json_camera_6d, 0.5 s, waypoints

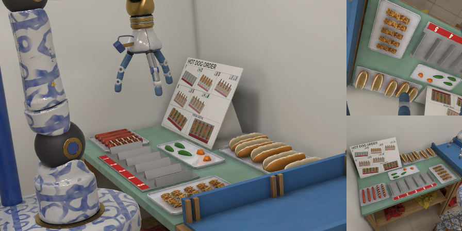R -64 -77 1467, 9 97 24, -34 -20 92, 142, tips 0 -82 147, 71 41 147, -71 41 147. Base. Camera 609, -9 -97 -24
{"arm": {"position": [-0.064, -0.077, 1.467], "rotation": [-0.936, 0.166, -0.309, -0.339, -0.201, 0.919], "gripper": 0.142, "thumb": [0.000, -0.082, 0.147], "index": [0.071, 0.041, 0.147], "middle": [-0.071, 0.041, 0.147]}, "base": [0.000, 0.000, 0.000]}

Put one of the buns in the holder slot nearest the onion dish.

{"arm": {"position": [-0.064, -0.077, 1.467], "rotation": [-0.936, 0.166, -0.309, -0.339, -0.201, 0.919], "gripper": 0.142, "thumb": [0.000, -0.082, 0.147], "index": [0.071, 0.041, 0.147], "middle": [-0.071, 0.041, 0.147]}, "base": [-0.012, 0.098, 0.048]}
